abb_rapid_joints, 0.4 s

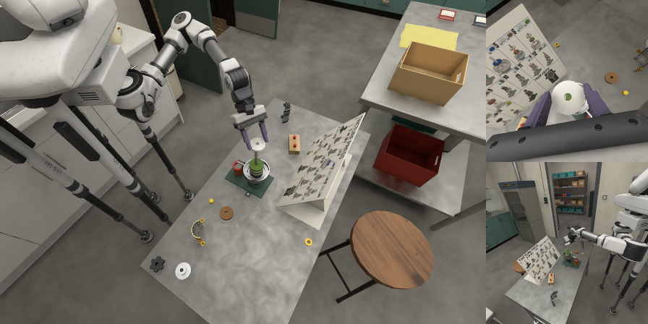R joints -64 108 82 126 70 47 1, 676 -135 281, 27 -55 -79, -89 -45 0, 57. Torso joints 678. Base. Camera 646 -635 928, -3 54 -84, 100 -2 -5
MoveAbsJ [-64.3,108.1,82.2,126.5,70.0,47.5,1.1], vmax, fine, tool0;
g_MoveTo 56.8;
Set_torso [678.3];
Set_base [0.0,0.0,0.0];

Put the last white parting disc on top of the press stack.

MoveAbsJ [-62.5,108.2,85.0,127.6,73.1,45.0,-1.2], vmax, fine, tool0;
g_MoveTo 47.8;
Set_base [0.1,0.2,0.0];
